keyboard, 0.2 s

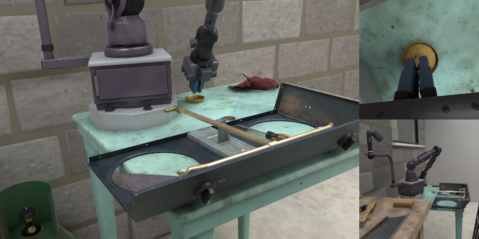R 39 258 1073, -18 89 43, 93 0 38, 6. Camera 307, -1 32 95, 100 4 0

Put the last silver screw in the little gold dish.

> a1 f8 w4 k5 l2 x1
